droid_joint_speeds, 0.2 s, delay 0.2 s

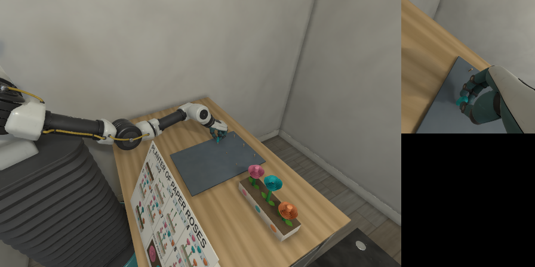R joints 47 8 44 -7 -54 20, 672 -344 50, 0 0 -100, 93 -37 0, 4, tips 16 38 123, 25 59 125, 6 55 124, -10 40 58, -22 41 53. Torso joints 347. Base. Camera 85 -815 697, 54 55 -63, 68 -73 -5

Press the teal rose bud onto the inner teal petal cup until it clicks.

[0.45, 0.20, -0.28, 0.14, -0.37, -0.20, 1.00, 0.000, 0.000, 0.000, 0.000, 0.000, 0.000, 0.000, 0.000, 0.000, 0.000, 0.000, 0.000, 0.000, 0.000, 0.000, 0.000, 0.000, 0.000, 0.00]
